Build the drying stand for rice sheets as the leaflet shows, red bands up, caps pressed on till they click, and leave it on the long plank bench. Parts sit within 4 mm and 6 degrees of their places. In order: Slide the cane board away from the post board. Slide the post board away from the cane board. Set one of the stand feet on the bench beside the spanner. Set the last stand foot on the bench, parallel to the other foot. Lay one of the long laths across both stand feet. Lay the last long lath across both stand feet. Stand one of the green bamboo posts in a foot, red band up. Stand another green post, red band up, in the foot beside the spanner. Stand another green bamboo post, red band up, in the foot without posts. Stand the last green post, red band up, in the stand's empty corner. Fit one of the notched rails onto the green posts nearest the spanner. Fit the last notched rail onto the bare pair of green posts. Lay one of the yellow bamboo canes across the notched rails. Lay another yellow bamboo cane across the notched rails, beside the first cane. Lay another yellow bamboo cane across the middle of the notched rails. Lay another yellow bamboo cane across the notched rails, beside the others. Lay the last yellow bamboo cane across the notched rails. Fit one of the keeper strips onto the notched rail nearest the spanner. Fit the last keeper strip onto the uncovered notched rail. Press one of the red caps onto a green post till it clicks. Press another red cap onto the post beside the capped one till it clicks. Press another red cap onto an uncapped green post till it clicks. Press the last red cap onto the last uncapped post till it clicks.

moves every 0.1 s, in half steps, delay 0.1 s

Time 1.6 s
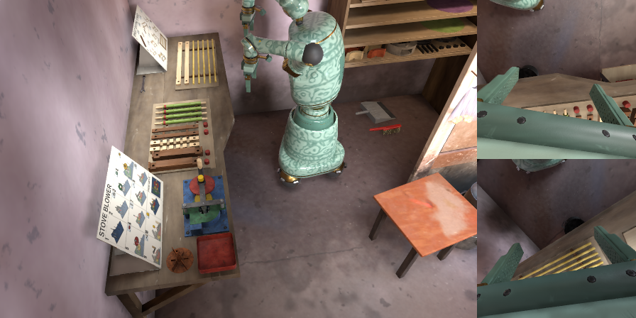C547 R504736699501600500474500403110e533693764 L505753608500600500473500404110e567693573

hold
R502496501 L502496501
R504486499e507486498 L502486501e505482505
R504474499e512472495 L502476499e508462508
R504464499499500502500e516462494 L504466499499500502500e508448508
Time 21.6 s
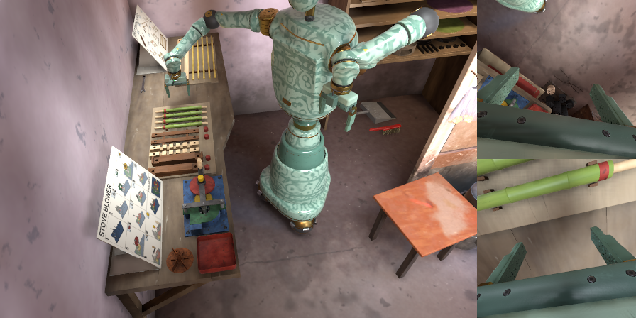C547 R404790641500600500401500488100e457700676 L573702478500600500560500420110e636632509

L501522492500500502500e513528472
L504548481500502504500e527560444
R502498498 L502572468503504506500e526578432
L499586458503506506500e516580436
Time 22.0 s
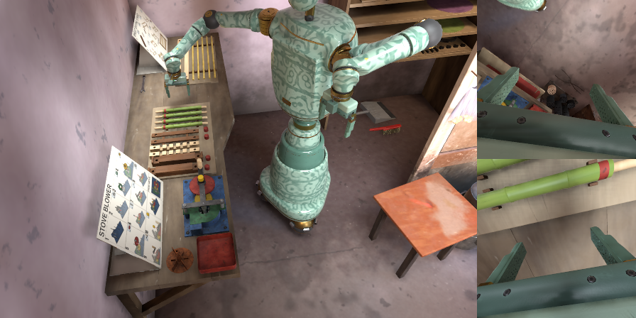C547 R404790641500600500401500488100e457699676 L573709475498600501559502419110e639638502

L496592454503508508500
L494592454505510509500
L494592452505510511500
L494592450505510511500
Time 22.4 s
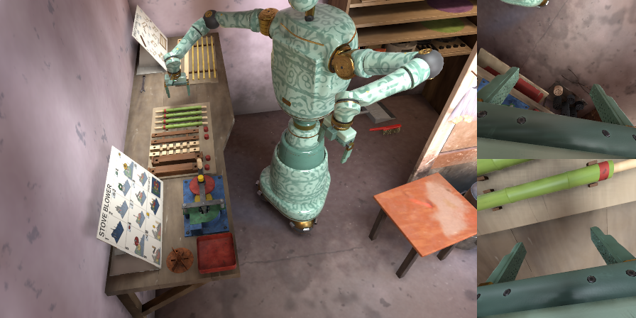C547 R404790641500600500401500488100e457700676 L571730465491599506553510415110e641657489

L496592452505512511500
R502500498500502500500 L496592454506512513500
R505498489502510498500 L497594458508512513500
R507496479502518498500 L503596463507512511500
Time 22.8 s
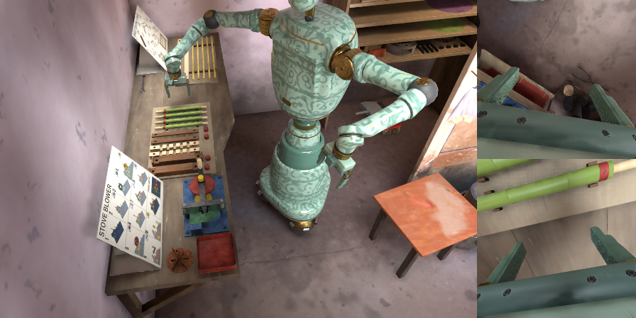C547 R405790640500600500401500490100e457700676 L569750455483598513543519412110e641678481

R508494471504526498500 L513598472507512511500
R512492464503532496500 L519592488505512511500
R512492464503532496500 L529572508503508508500e509496505
R510492467503530496500 L531550526503506506500e499402490
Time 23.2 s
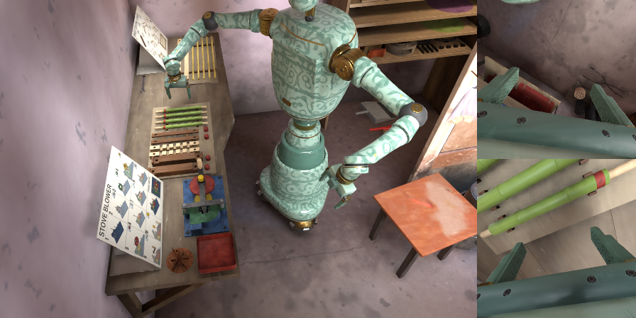C547 R407789633503600502401503511100e456699672 L572771451476595521533529410110e642703481

R508494469503528496500e488494471 L533536538499506504500e475362481
R508496469503528496500 L541530541496500500500e477388493
R508492467503528496500 L548526548e490430503
R515492460505530495500 L554534560498498498500e497454506
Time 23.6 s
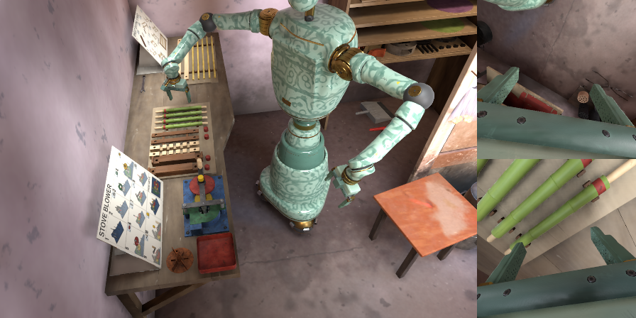C547 R409787626508600504406506533100e453698667 L580779460474594522531529410110e639681479

R518490449505534495500 L555544568496496497500
R523492439503536496500 L553552572496494497500
R528492430503536496500 L551556570495494495500
R526492436503528496500 L539546558495496495500
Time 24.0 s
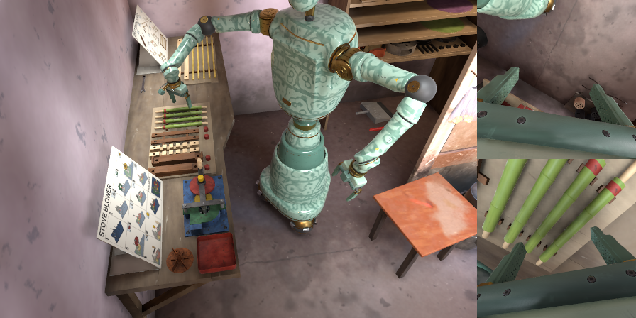C547 R413786614512599505418507557100e452699659 L592790475476595518535526410110e639674480

R522494449504520498500 L527534541496496497500
R519498459504516498500 L520528532
R519498461502516498500 L519528536500498498500
R521496457502520498500 L527532541498496496500
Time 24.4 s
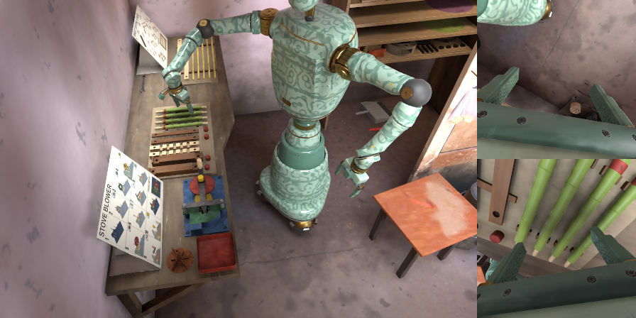C547 R418785602515599506429507570100e450699651 L598798484478596514539522410110e634676478

R524494447503526496500 L539546552495494495500e559554523
R527490442503532496500 L542558559493492493500
R523492445503534496500 L544564565495490493500
R516494454503536494500 L543566567493492493500
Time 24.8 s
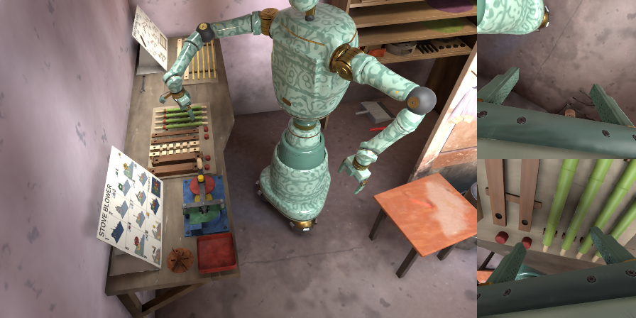C547 R423783591519598505446507584100e450700644 L606809496481598510544518412110e643686481

R513492458503536494500 L543568569493492493500
R511490462505536493500 L543566567493492493500
R512490466505536495500 L547566567495492493500
R510492468503536496500 L545566567495494495500
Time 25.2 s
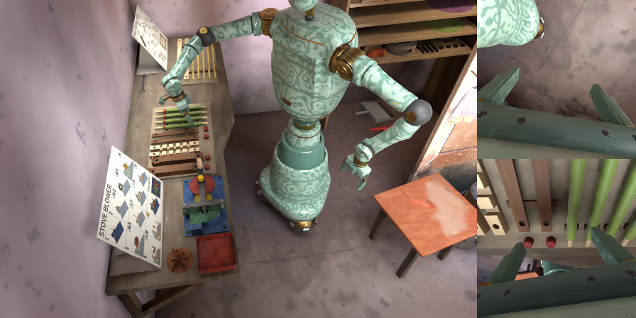C547 R426782581525597502472505596100e451701636 L615825511486599504550511414110e648703486

R508494469503536494500 L543566567495494495500
R506494469505536493500 L545566567497494494500
R508494467503534496500 L544562565498496496500
R510496469503532496500 L540556562498498496500
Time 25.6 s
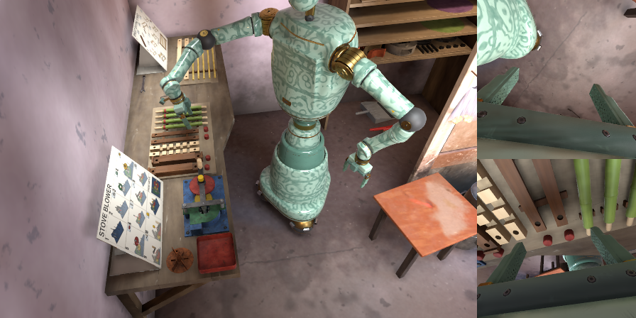C547 R428780574529596498500502600100e452703631 L624840526489599501554507416110e652719495

R509498477504524498500 L532544550
R504498483502514498500 L522528534
R501498490 L510512515
R502498498500502500500 L502502504
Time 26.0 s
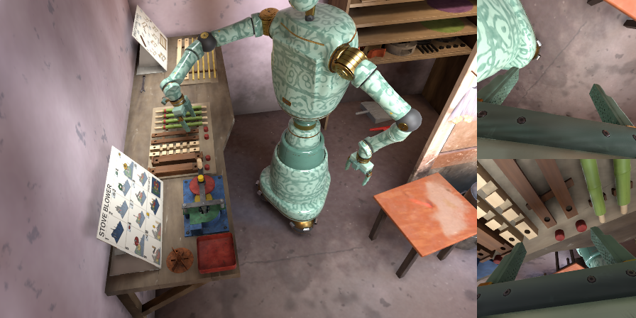C547 R429780569531595495516500599100e452704628 L630849536490600500555506417110e654729505

hold
hold
B501500501
R500500500 B503499503
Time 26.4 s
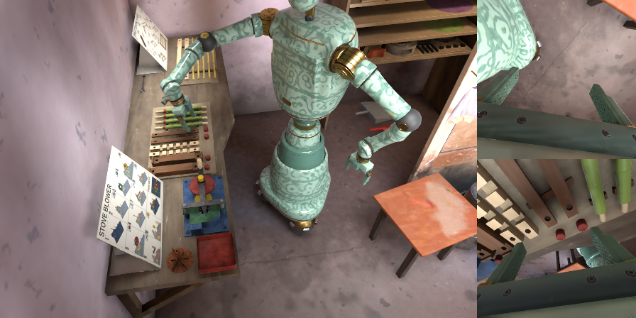C547 R429780569531595495517500599100e452704628 L630849536490600500555505417110e655729506

B507498507
B512496512
B517495516
B521494519
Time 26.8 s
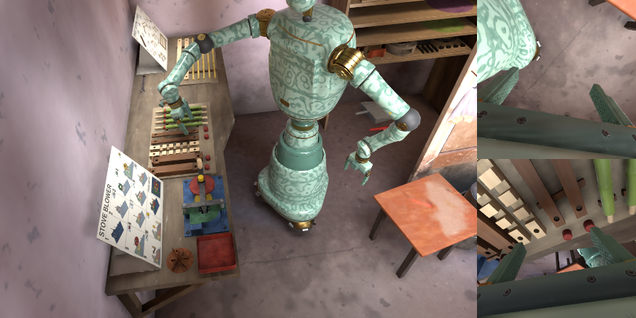C547 R427780564531595496514500599100e449704624 L628849536490600500557506418110e654729506

B525493522
B527492525
B529491527
B531491528
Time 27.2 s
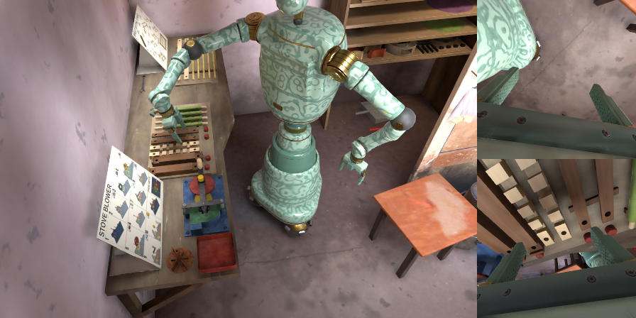C547 R419780549531595498507500600100e437704611 L622849535490600499563506423110e650729508

B532491528
B532491529
B530492528
B529492526
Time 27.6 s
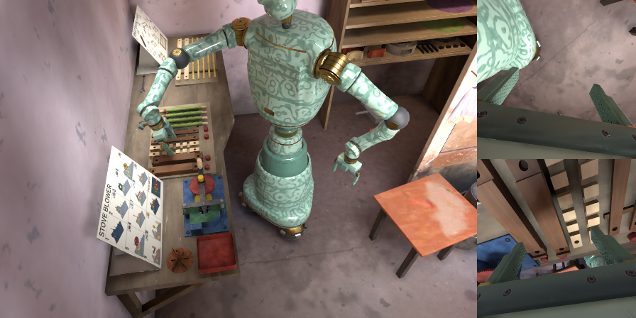C547 R411780529531595501498500600100e424704593 L614849534491600498570505429110e644729509

B527492524
B523493521
B519495518
B515496514
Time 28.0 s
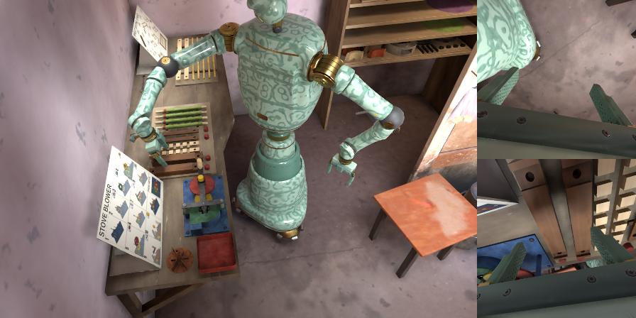C547 R405780514531595503491500600100e414704578 L608849533491600498575505434110e640729510

B511497510
B506498506
hold
hold
